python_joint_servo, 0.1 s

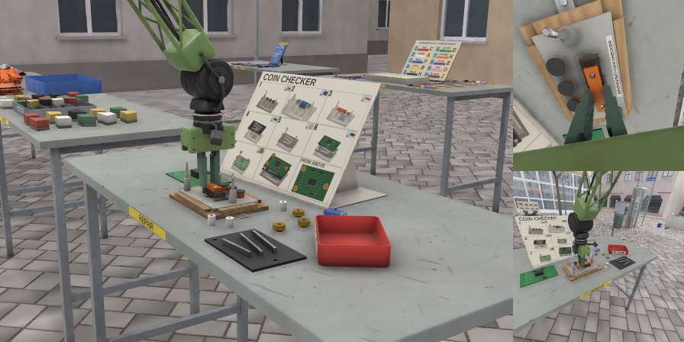R joints -7 41 102 0 36 -84, 855 95 887, 0 0 -100, -100 -1 0, 17. Torso joints 603. Base. Camera 264 -1069 1245, 51 83 -24, 85 -52 0
arm.servo_j([-0.120, 0.720, 1.785, -0.003, 0.637, -1.460])
arm.gripper.move(0.017)
torso.move(0.603)
base.move(0.000, 0.000, 0.000)

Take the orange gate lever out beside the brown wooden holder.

arm.servo_j([-0.120, 0.715, 1.783, -0.003, 0.644, -1.460])
arm.gripper.move(0.009)
